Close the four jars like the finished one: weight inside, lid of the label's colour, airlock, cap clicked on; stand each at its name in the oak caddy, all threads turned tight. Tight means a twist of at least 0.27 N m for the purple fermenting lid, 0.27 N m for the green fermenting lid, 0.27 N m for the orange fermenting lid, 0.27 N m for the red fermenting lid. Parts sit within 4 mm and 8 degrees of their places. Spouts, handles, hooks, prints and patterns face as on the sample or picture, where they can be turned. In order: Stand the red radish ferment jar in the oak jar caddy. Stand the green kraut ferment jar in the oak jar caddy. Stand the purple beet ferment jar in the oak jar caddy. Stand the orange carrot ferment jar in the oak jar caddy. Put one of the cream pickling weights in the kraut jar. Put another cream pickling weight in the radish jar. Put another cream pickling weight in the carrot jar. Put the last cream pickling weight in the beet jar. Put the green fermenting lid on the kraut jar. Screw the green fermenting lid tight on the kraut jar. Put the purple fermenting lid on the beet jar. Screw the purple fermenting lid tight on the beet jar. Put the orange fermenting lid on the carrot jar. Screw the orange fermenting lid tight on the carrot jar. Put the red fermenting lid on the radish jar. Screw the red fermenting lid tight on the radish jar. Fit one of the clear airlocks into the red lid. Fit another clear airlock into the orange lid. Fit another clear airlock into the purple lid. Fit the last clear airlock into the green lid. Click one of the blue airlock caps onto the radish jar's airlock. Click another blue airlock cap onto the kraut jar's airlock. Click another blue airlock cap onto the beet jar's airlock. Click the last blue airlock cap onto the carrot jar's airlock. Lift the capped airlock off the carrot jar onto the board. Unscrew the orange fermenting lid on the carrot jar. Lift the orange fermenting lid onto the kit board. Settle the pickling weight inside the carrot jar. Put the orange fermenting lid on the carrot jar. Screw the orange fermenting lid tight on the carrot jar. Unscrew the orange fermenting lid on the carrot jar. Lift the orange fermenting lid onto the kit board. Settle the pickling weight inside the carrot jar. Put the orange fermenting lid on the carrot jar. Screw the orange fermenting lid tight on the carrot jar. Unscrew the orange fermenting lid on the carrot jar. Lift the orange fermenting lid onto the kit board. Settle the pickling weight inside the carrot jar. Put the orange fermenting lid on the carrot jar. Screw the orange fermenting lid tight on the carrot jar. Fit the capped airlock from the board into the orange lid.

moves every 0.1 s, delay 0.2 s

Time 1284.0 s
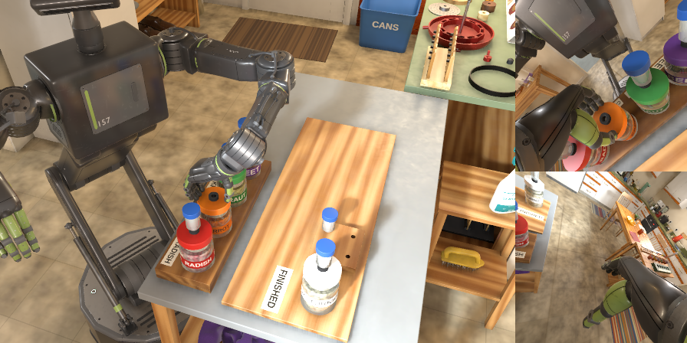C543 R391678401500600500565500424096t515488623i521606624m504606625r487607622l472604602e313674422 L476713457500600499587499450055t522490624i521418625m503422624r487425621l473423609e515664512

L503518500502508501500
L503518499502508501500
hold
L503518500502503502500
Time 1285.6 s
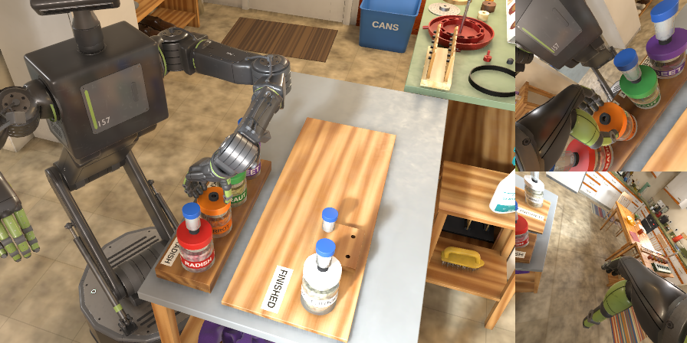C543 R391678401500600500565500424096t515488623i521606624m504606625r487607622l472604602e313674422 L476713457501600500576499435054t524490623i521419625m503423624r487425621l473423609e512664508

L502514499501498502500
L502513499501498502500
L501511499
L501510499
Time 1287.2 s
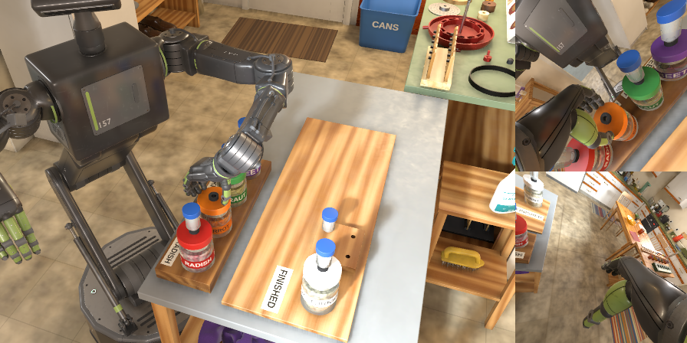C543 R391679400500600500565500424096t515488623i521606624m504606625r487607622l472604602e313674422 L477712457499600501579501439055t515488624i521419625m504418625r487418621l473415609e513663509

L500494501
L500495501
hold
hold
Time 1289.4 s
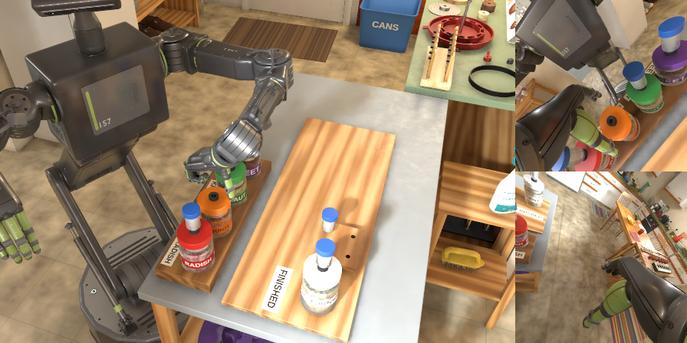C543 R391679400500600500565500424096t515488623i521606624m504606625r487607622l472604602e313674422 L477705457500600500579500439096t515512623i524394624m506394625r490460567l478462562e513660509

L501482501500498499500i500511501r500500499
L505480501500494500500t501488501i500511500m500512500e501489506
L511487502500488500500t501495500i500510499m500512500e505492510
L518496501500482500500i500511500m500512500e509498515
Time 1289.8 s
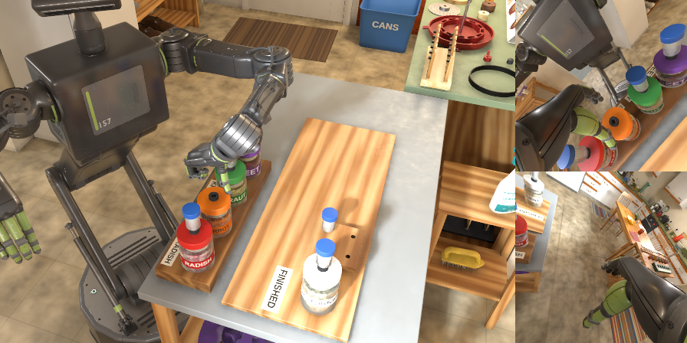C543 R391679400500600500565500424096t515488623i521606624m504606625r487607622l472604602e313674422 L477700457500600500581500441078t514499624i524407626m506405625r490460566l479461559e512658509

L523502501499476500500t500499498i500504500m500505500e513502521
L526505500499471500500t500496500i500501500e515504526
L528506500500468500500t500487500i500508500m500507499r500500499l500500499e514503528
L529506500500467500500t500496500i500503500m500503500r500500501l500501500e513503529
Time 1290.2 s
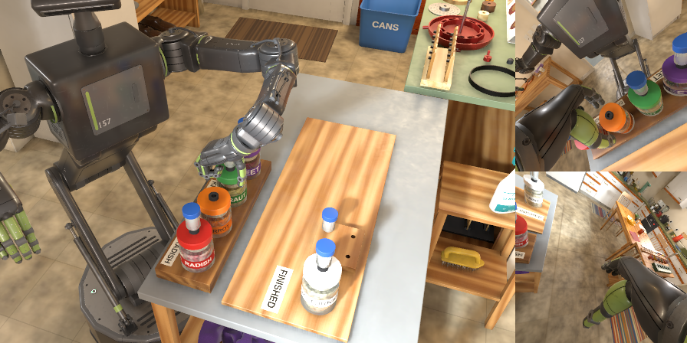C543 R391679400500600500565500424096t515488623i521606624m504606625r487607622l472604602e313674422 L485699456501600500595500468064t515495624i524416626m506416625r490460566l479461559e516657516

L529505500499467500500t500497500r500500501l500500501e512502529
L529505501499467500500l500500501
L529506501499468500500
L529506500500468500500
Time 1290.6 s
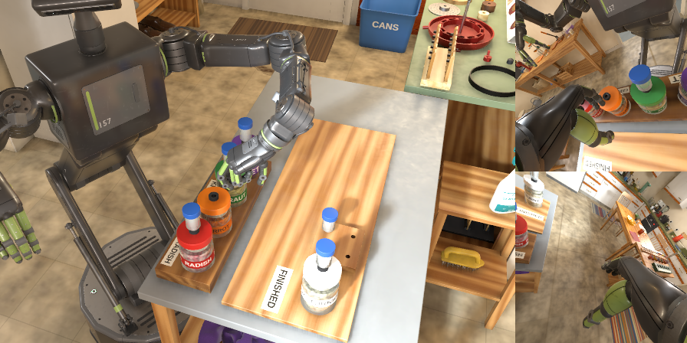C543 R391679400500600500565500424096t515488623i521606624m504606625r487607622l472604602e313674422 L498702456500600500599500517054t515488625i524420626m506419625r490460567l479461560e522658528

L529505499500467500500r500500499e505499525
L529505500499467500500e504497525
L529505500499467500500e503497524
L529505500499467500500e502497521
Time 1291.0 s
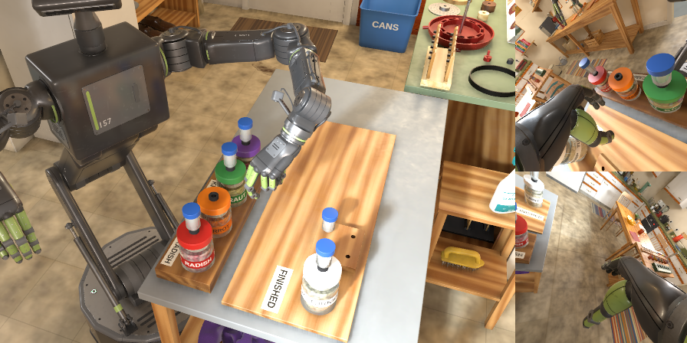C543 R391679400500600500565500424096t515488623i521606624m504606625r487607622l472604602e313674422 L510705455500600501579500561054t515488625i524419626m506419625r490460566l479461560e525659540

L529505500500467500500e501496518
L528506500500468499500e500495515
L529506500500467499500e499492512
L529505500500467500500e498490509
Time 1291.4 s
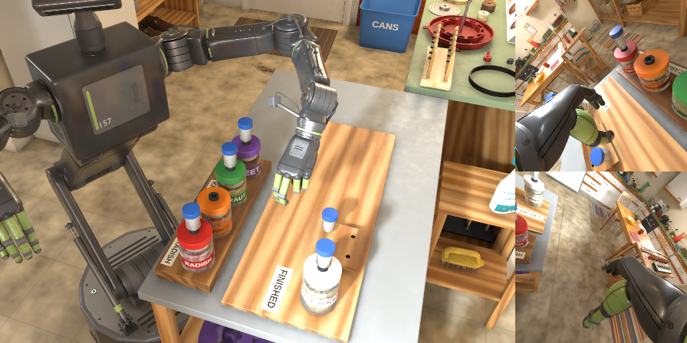C543 R391679400500600500565500424096t515488623i521606624m504606625r487607622l472604602e313674422 L523708455500600500540500591054t515488625i524419626m506419625r490460566l479461560e526657549

L529505500499467500500
L528506499500468500500
L528505499500468500500
L525504499500471499500
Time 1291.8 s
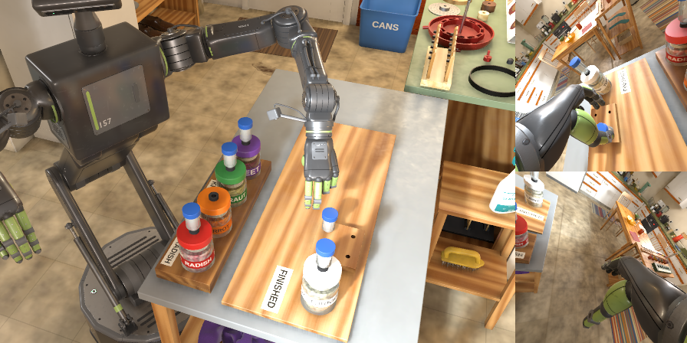C543 R391679400500600500565500424096t515488623i521606624m504606625r487607622l472604602e313674422 L536711455500600500493500600054t515488625i524419626m506419625r490460566l479461560e525654553

L520505500500476499500
L514507500500483500500e498494492
L509511501499489500500
L504511501
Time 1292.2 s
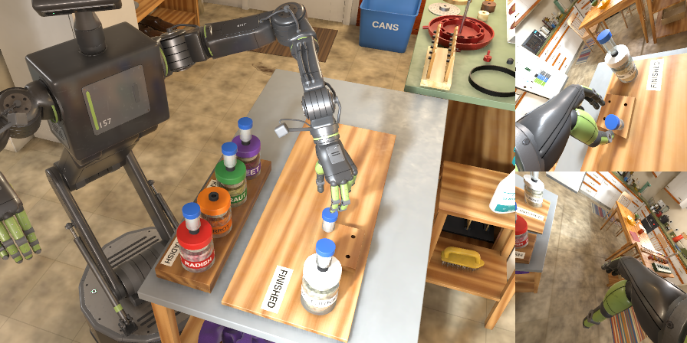C543 R391679400500600500565500424096t515488623i521606624m504606625r487607622l472604602e313674422 L546713454500600500455500589054t515488625i524419626m506419625r490460566l479461560e524651550

L501508501500498500500
L500503501
hold
hold
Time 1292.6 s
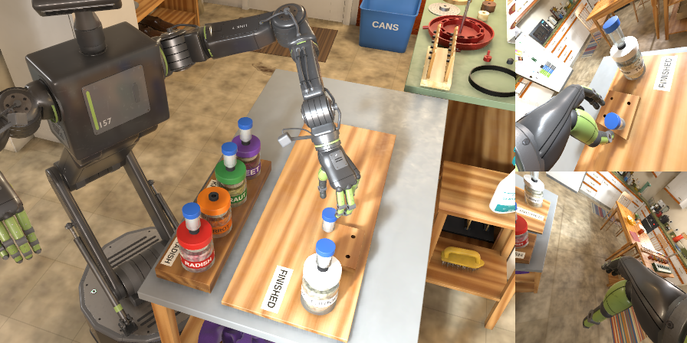C543 R391679400500600500565500424096t515488623i521606624m504606625r487607622l472604602e313674422 L548718454500600500449500586054t515488625i524419626m506419625r490460566l479461560e524651548

hold
L499500502t500499500i500501500m500501500
L499508502
L499516502
L499521501
L500520501e503515500
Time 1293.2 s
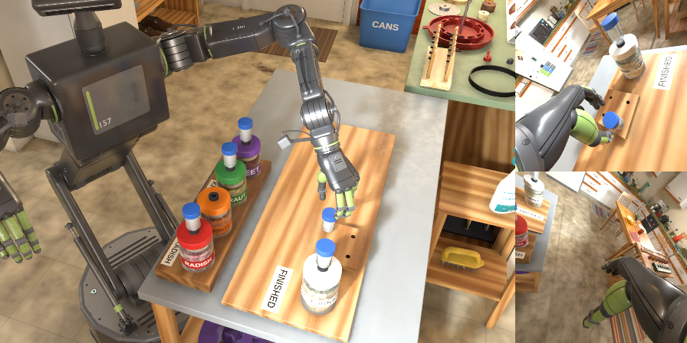C543 R391679400500600500565500424096t515488623i521606624m504606625r487607622l472604602e313674422 L547720454500600500449500586052t516487625i524420626m506419625r490460566l479461560e525651549

L500518501e503515499
L500515501
L500513501
L500512501
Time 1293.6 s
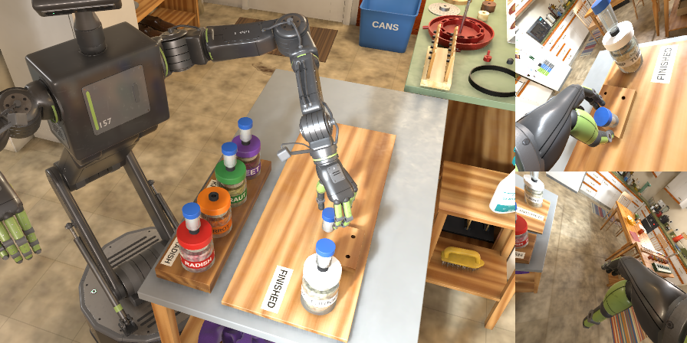C543 R391679400500600500565500424096t515488623i521606624m504606625r487607622l472604602e313674422 L547729455500600500449500586052t516487625i524420626m506420625r490460566l479461560e526657548

L499507501
L499502501
hold
hold
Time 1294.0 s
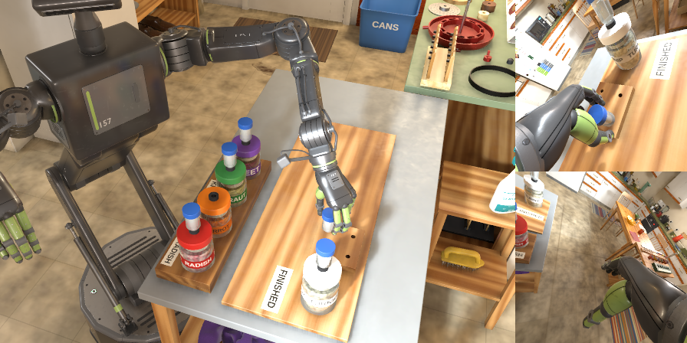C543 R391679400500600500565500424096t515488623i521606624m504606625r487607622l472604602e313674422 L547733454500600500449500586052t516487625i524420626m506420625r490460566l479461560e526659547

Lt499489500i500512500m500512500
hold
Lt500489500i500513500m500512500
Lt500495500i500506500
Lt500495500i500504500m500504500
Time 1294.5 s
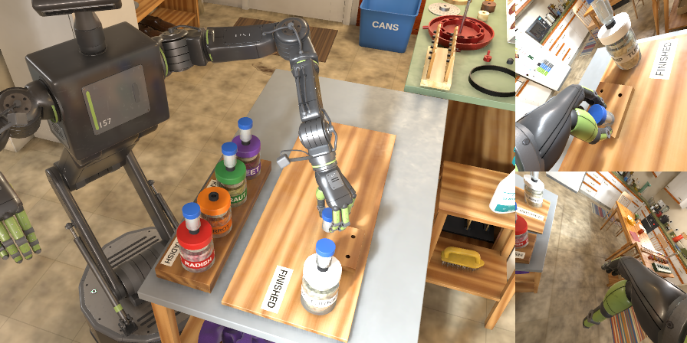C543 R391679400500600500565500424096t515488623i521606624m504606625r487607622l472604602e313674422 L547733455500600500449500586030t515477625i524432626m506431626r490460566l479461560e526659547

L500499501t500495499i500503499m500502499l500500499
Lt501488497i499506498m500505498r500500498l500500498
Lt502482494i499509497m500508496r500500497l501500497
L500492501t502482494r500500497
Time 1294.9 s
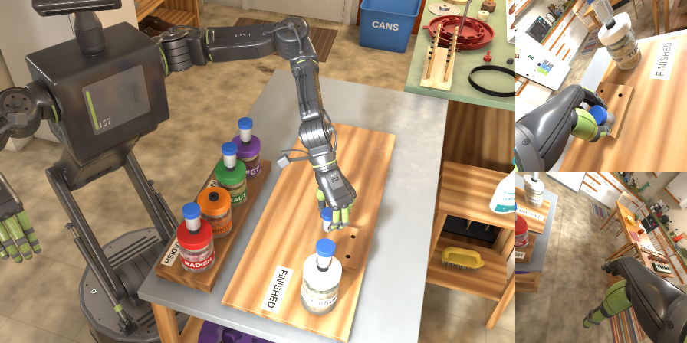C543 R391679400500600500565500424096t515488623i521606624m504606625r487607622l472604602e313674422 L547733455500600500449500586027t515475625i524434626m506433626r490460566l478461559e526659547

L500479501t502482495i499509497r500500497l501499497
L497464501r500500497
L492452502m499508497r500500497l501499498e496478508
L482449502r500500497l500500498
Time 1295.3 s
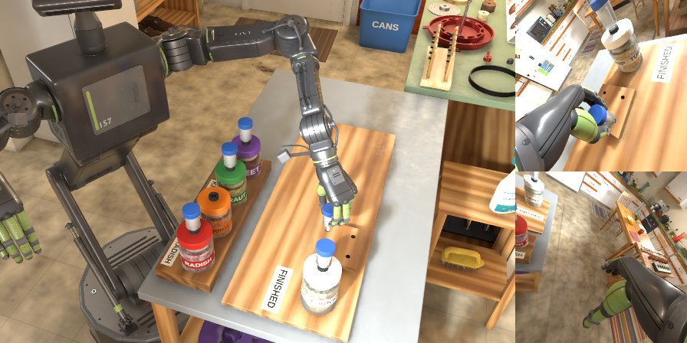C543 R391679400500600500565500424096t515488623i521606624m504606625r487607622l472604602e313674422 L547725454500600500449500586025t515474624i524435625m507434625r490460561l479460555e526656549

L469451502
L457462503r500499497l500500498
L449473504
L444481504e493481497
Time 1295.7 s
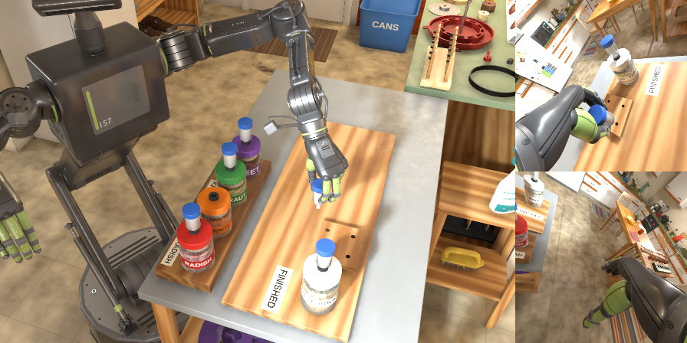C543 R391679400500600500565500424096t515488623i521606624m504606625r487607622l472604602e313674422 L537707455500600500449500586025t515474624i524434625m506434625r490460559l479460553e524649551

L442485503i498510497r499499499l500499499e492480493
L442487503e492481489
L442487504e490481485
L443487504r500498499l500499499
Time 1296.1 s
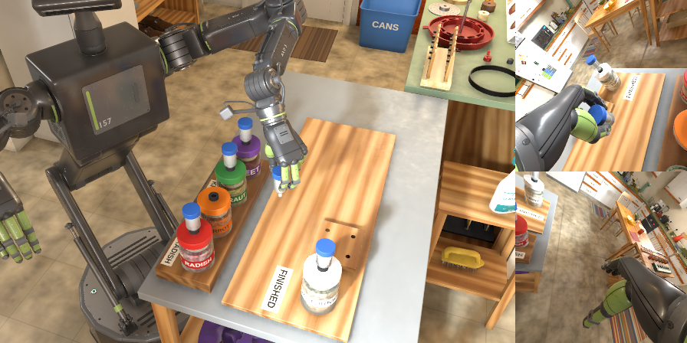C543 R391679400500600500565500424096t515488623i521606624m504606625r487607622l472604602e313674422 L513700456500600500449500586025t515474624i524434625m506434625r490459557l479459552e521641551

L443488504
L449489504
L459492503
L471498503
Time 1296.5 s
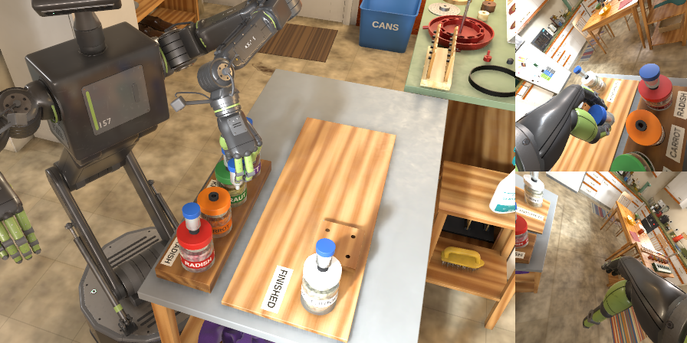C543 R391679400500600500565500424096t515488623i521606624m504606625r487607622l472604602e313674422 L489694457500600500449500586025t515474624i524434625m506434625r490457556l478458551e516632544

L482505502500500500500e493493488
L492508502
L497507501
hold
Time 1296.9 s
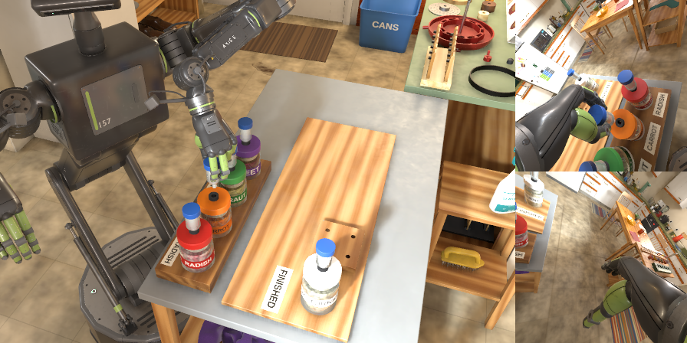C543 R391679400500600500565500424096t515488623i521606624m504606625r487607622l472604602e313674422 L477695457500600500449500586025t515474624i524434625m506434625r490457556l478458551e512628537

L500501501
hold
hold
hold
L500504501
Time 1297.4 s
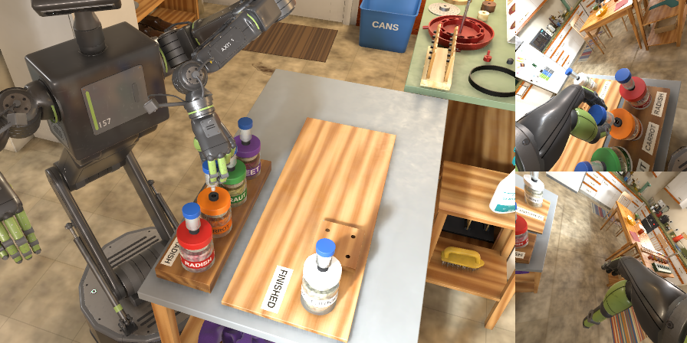C543 R391679400500600500565500424096t515488623i521606624m504606625r487607622l472604602e313674422 L477696457500600500449500586025t515474624i524434625m506434625r490457556l478458551e512628535

L500510501
L500511501
L500508502
L500506502
L500505501
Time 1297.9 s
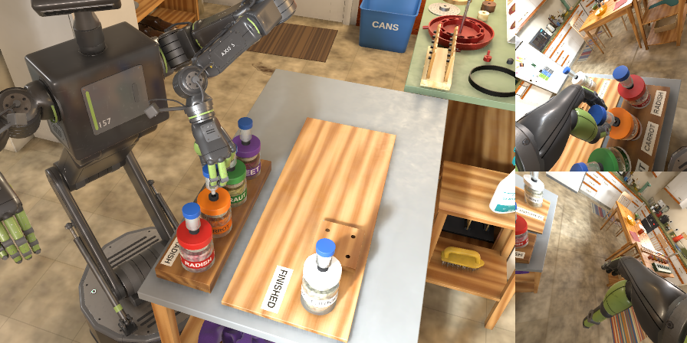C543 R391679400500600500565500424096t515488623i521606624m504606625r487607622l472604602e313674422 L477700457500600500449500586025t515474624i524434625m506434625r490457556l478458551e513629534

L500505501
L500505501
L500505502
L500504502
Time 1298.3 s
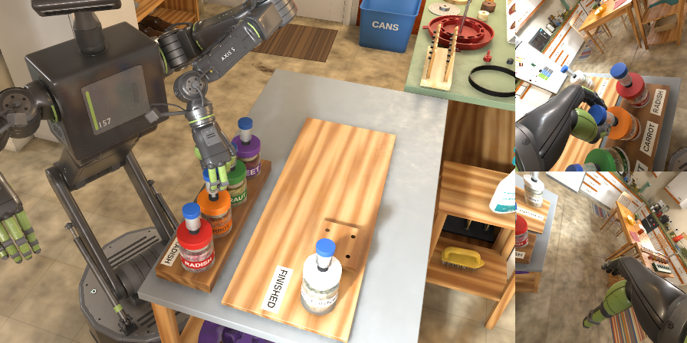C543 R391679400500600500565500424096t515488623i521606624m504606625r487607622l472604602e313674422 L477703457500600500449500586025t515474624i524434625m506434625r490457556l478458551e513631533

L501502501
hold
hold
L500499502
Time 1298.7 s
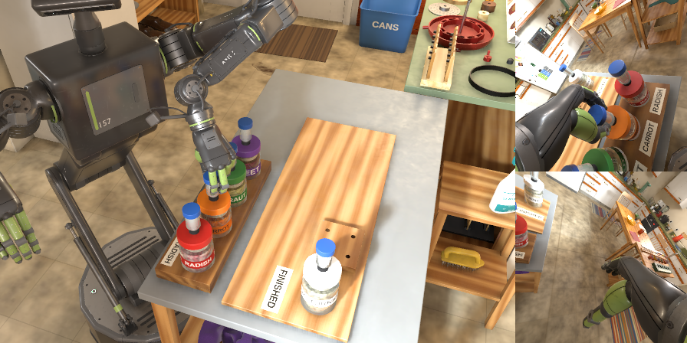C543 R391679400500600500565500424096t515488623i521606624m504606625r487607622l472604602e313674422 L477705457500600500449500586025t515474624i524434625m506434625r490457556l478458551e513632532

hold
L500500501
L500502501
L500503502
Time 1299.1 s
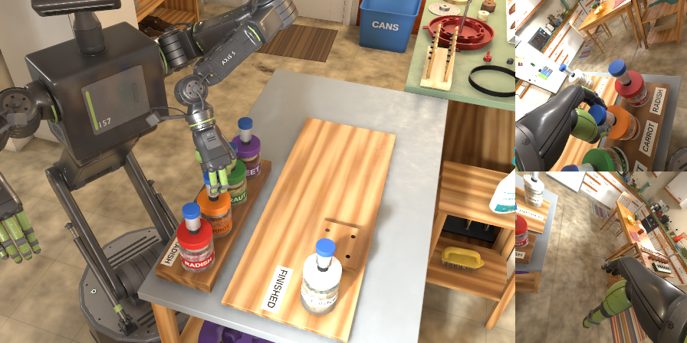C543 R391679400500600500565500424096t515488623i521606624m504606625r487607622l472604602e313674422 L477705457500600500449500586025t515474624i524434625m506434625r490457556l478458551e514632532

L500503502
hold
hold
L500502502
L500500502
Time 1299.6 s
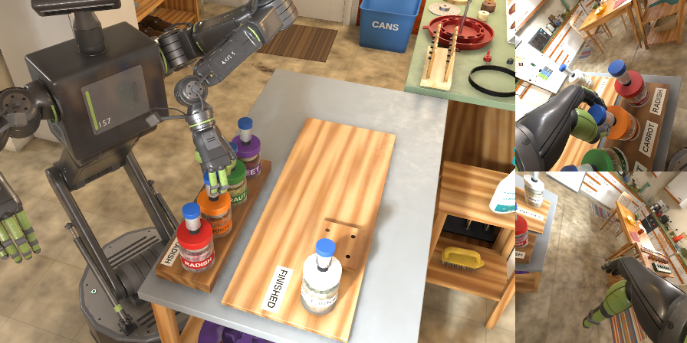C543 R391679400500600500565500424096t515488623i521606624m504606625r487607622l472604602e313674422 L477705457500600500449500586024t515474624i524435625m506434625r490457556l478458551e514632532

hold
hold
Lt501487497i499508498m500506498
Lt500496499i499503499m500502499
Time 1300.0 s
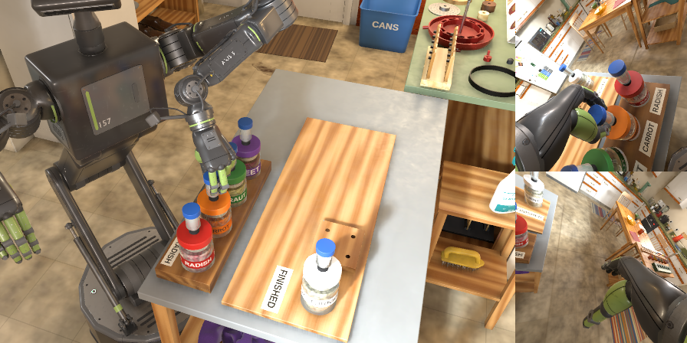C543 R391679400500600500565500424096t515488623i521606624m504606625r487607622l472604602e313674422 L477705457500600500449500586024t515474624i524435625m506434625r490457556l478458551e514632532

Lt500501500i500499500m500499500
Lt500503500i500497500m500497500
Lt500505500i500495500m500495500
Lt501515500i500484500m500484500r500502504l500502504
Lt501512500i500486500m500486500r500501504l500501503
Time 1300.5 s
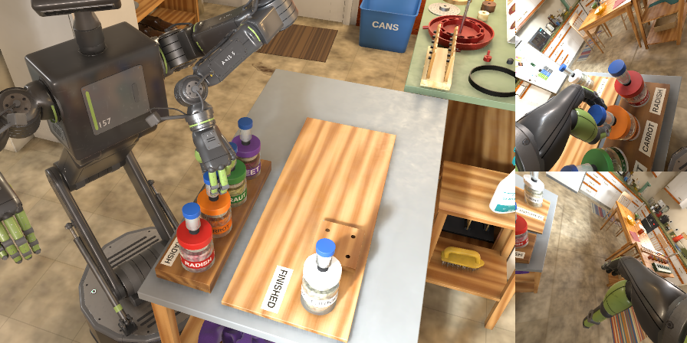C543 R391679400500600500565500424096t515488623i521606624m504606625r487607622l472604602e313674422 L477705457500600500449500586028t514476624i524433625m506432625r490457556l478458551e514632532

Li500491500m500491500r500502507l501502505
Lt500502500r500501504l501500503
Lr500500503l500500503
L500497501r500500502l500500502
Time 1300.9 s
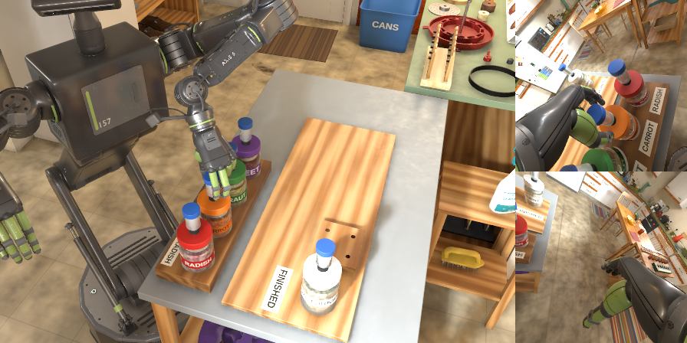C543 R391679400500600500565500424096t515488623i521606624m504606625r487607622l472604602e313674422 L477705457500600500449500586056t515489624i524418625m506418625r490459560l478460555e514632532

L500486501r500500502e496491505
L500473502r500500502l500500501e494485510
L500463502r500500502l500500501e494484514
L499461505r500501501e494485514
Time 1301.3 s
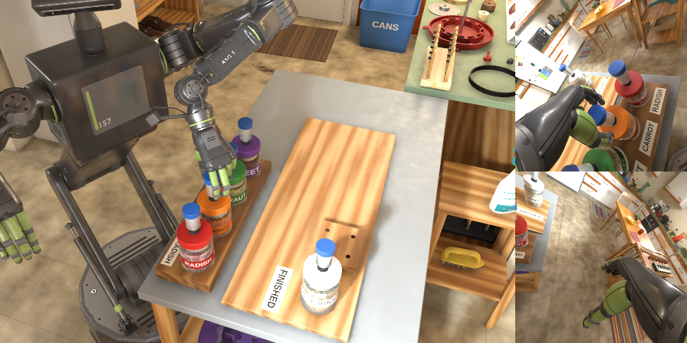C543 R391679400500600500565500424096t515488623i521606624m504606625r487607622l472604602e313674422 L477703457500600500449500586057t515489624i524418625m506417625r490459564l478460558e513631533

L497467513500499500500e495487516
L495475522500497500500e495488519
L491482533500495500500l501501501
L488485543500494500500
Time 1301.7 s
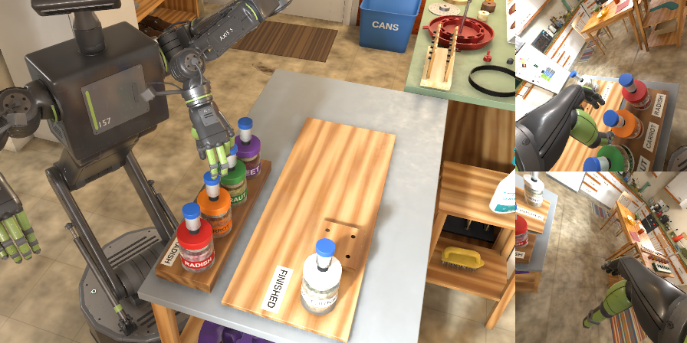C543 R391679400500600500565500424096t515488623i521606624m504606625r487607622l472604602e313673422 L476688459500600500448500586057t515489624i524418625m506417625r490460566l478460559e511624539

L487487549500494500500
L486487551501493500500e492489534
L487487552501492500500e490490536
L490488549501492500500e492494535
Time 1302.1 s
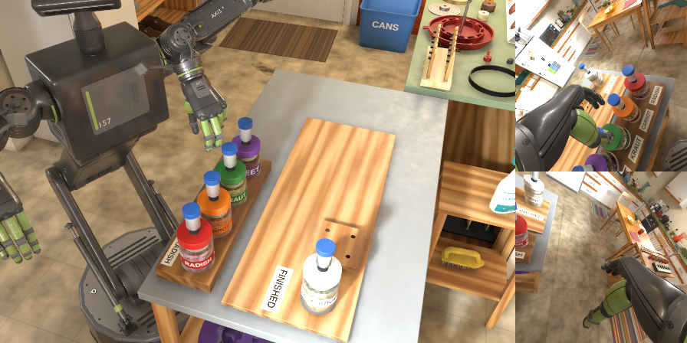C543 R391679400500600500565500424096t515488623i521606624m504606625r487607622l472604602e313674422 L471681475500600499442501581057t515489624i524418625m506417625r490460566l479461560e509620551

L495492532501495500500
L499497513
hold
hold
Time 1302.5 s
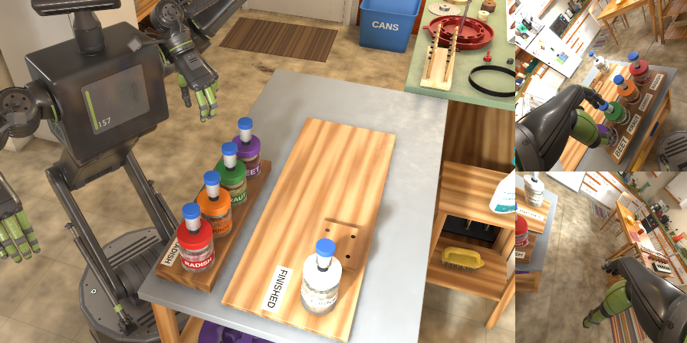C543 R391678400500600500565500424096t515488623i521606624m504606625r487607622l472604602e313674422 L466676495500600499434501575057t515489624i524418625m506417625r490460566l479461560e506618565

hold
hold
hold
hold
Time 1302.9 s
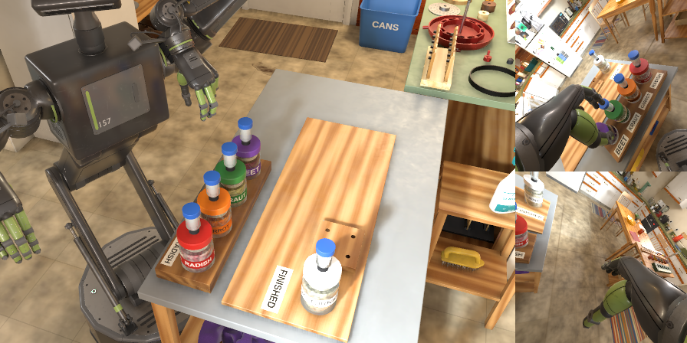C543 R391679400500600500565500424096t515488623i521606624m504606625r487607622l472604602e313674422 L466677494500600500434500575057t515489624i524418625m506417625r490460566l479461560e506618565

hold
hold
hold
hold
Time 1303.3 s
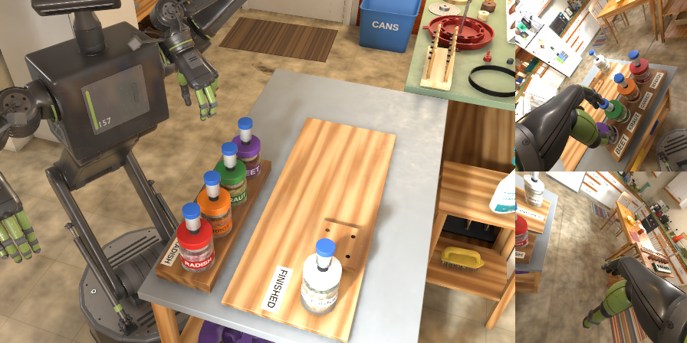C543 R391679400500600500565500424096t515488623i521606624m504606625r487607622l472604602e313674422 L466677494500600500434500575057t515489624i524418625m506417625r490460566l479461560e506618565

hold
hold
hold
hold
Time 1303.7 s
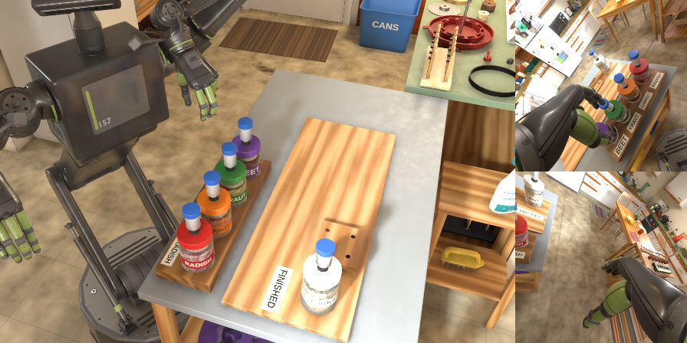C543 R391679400500600500565500424096t515488623i521606624m504606625r487607622l472604602e313674422 L466677494500600500434500575057t515489624i524418625m506417625r490460566l479461560e506618565

done
